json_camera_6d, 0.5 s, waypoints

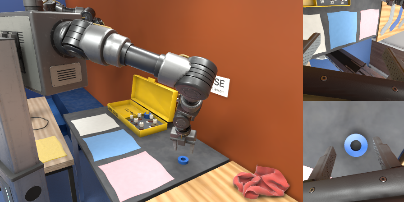R 154 229 1015, 11 78 62, 94 13 -33, 66. L -270 -300 1326, 38 90 -23, 21 -32 -92, 110. Base. Camera 1427, 1 -94 -34
{"right": {"position": [0.154, 0.229, 1.015], "rotation": [0.333, -0.616, 0.714, 0.936, 0.126, -0.328], "gripper": 0.066}, "left": {"position": [-0.270, -0.300, 1.326], "rotation": [0.901, -0.304, 0.308, 0.208, -0.321, -0.924], "gripper": 0.110}, "base": [0.000, 0.000, 0.000]}

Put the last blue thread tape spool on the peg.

{"right": {"position": [0.154, 0.278, 1.031], "rotation": [0.330, -0.618, 0.713, 0.937, 0.124, -0.326], "gripper": 0.066}, "left": {"position": [-0.270, -0.300, 1.327], "rotation": [0.901, -0.304, 0.308, 0.208, -0.321, -0.924], "gripper": 0.110}, "base": [0.000, 0.000, 0.000]}
